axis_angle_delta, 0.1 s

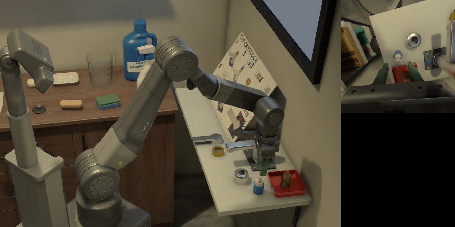R 494 -337 976, 0 0 -100, 77 64 0, 48. Base. Camera -775 -910 2183, 64 49 -59, 61 -79 1

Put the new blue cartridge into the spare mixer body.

position: 0.0 0.0 -2.3; rotation: 0.04 0.04 1.00 1.5
base: 0.0 0.0 0.0
